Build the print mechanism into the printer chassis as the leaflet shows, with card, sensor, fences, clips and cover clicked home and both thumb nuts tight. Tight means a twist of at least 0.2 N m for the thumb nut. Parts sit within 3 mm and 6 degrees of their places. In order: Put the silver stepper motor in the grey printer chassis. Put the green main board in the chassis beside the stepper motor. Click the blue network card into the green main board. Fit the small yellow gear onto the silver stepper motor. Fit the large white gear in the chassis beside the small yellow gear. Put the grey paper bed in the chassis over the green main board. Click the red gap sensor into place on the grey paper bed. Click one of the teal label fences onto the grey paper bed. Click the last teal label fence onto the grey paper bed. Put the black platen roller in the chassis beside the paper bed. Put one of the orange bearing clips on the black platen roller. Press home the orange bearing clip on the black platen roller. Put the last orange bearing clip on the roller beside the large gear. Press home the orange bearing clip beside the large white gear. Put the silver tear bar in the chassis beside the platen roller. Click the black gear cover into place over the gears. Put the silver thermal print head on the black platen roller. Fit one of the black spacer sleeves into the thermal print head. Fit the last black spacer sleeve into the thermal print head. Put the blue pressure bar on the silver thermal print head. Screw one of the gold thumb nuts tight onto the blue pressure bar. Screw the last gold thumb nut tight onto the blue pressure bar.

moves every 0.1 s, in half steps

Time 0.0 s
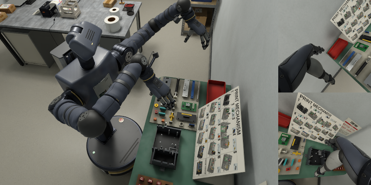C552 R513682381500600500581500441096t515488623i521606624m504606625r487607622l472604602e449639328 L567674469500600500419500559096t515512623i521394624m504394625r487393622l472396602e513679530

hold
R500496500 L500496500
R500488500e500488500 L500488500e500488500
R500476500e500476500 L500476500e500478500
R498466501e500466500 L497466499e500466500
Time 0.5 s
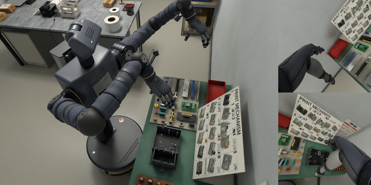C552 R513678381500600500581500441096t515488623i521606624m504606625r487607622l472604602e449636328 L567670469500600500419500559096t515512623i521394624m504394625r487393622l472396602e513676530

R497458499e500460500 L497456499e500458500
R497448499e498454501 L500448500e500448500
R500450500e498454501 L500448500e500450500
R500456500e500458500 L500458500e500458500
R500460500e500460500 L500460500e500460500
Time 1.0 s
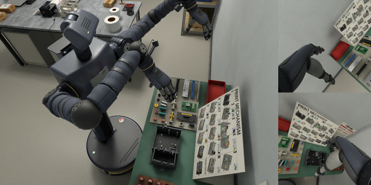C552 R513665381500600500581500441096t515488623i521606624m504606625r487607622l472604602e448624328 L567657469500600500419500559096t515512623i521394624m504394625r487393622l472396602e513664530

R500460500e500460500 L500460500e500460500
R499460498e500460500 L499460498e500462500
R499460498e500460500 L497460499e500460500
R500462500e500462500 L498462501e500462500
R500464500e500464500 L500464500e500464500
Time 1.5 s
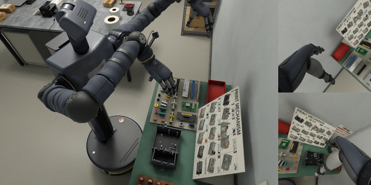C552 R513655381500600500581500441096t515488623i521606624m504606625r487607622l472604602e448613328 L567647469500600500419500559096t515512623i521394624m504394625r487393622l472396602e513653530

R500462500e500462500 L500462500e500462500
R500460500e500460500 L500460500e500460500
R500460500e500460500 L500460500e500460500
R497462499e502462499 L500462500e500462500
R497460499e500460500 L499460498e500460500
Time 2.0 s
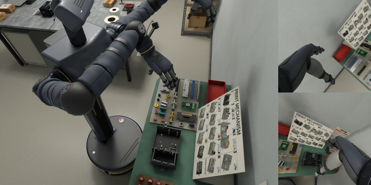C552 R513645381500600500581500441096t515488623i521606624m504606625r487607622l472604602e448603328 L567637469500600500419500559096t515512623i521394624m504394625r487393622l472396602e513642530

R500460500e500460500 L499460498e500460500
R500460500e500460500 L500460500e500462500
R500466500e502462499 L498464501e500466500
R500476500e501466497 L498474501e500476500
R500486500e502480499 L500488500
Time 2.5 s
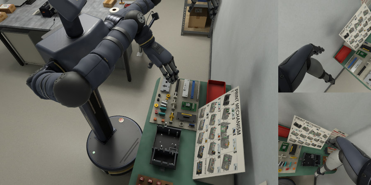C552 R513635381500600500581500441096t515488623i521606624m504606625r487607622l472604602e449592328 L567627469500600500419500559096t515512623i521394624m504394625r487393622l472396602e513633530

hold
hold
B500500501
B500500511
B500500525
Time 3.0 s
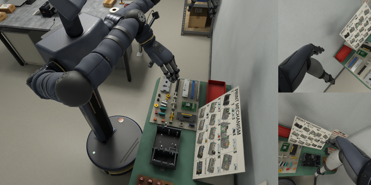C552 R514635383500600500582500443096t515488623i521606624m504606625r487607622l472604602e450592328 L566627472500600500418500557096t515512623i521394624m504394625r487393622l472396602e512632531

B500500534
L499500507 B500500530
L500500504 B499500516
L500498496 B491500503
B476500498
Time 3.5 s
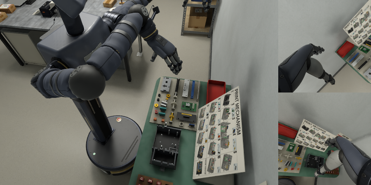C552 R516635392499600500586500449096t515488623i521606624m504606625r487607622l472604602e457591332 L562628484499600500414499551096t515512623i521394624m504394625r487393622l472396602e502632540

B461500499
B452500500
B449500500
B454500500
B465500500
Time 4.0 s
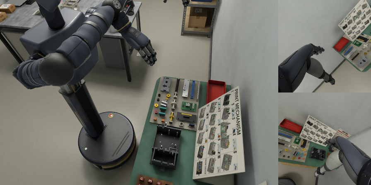C552 R491634406501600499586499449096t515488623i521606624m504606625r487607622l472604602e436591344 L537626498501600499414501551096t515512623i521394624m504394625r487393622l472396602e481632552

B481500499
B495500496
B501500489
B501500478
R496498500 B500500466
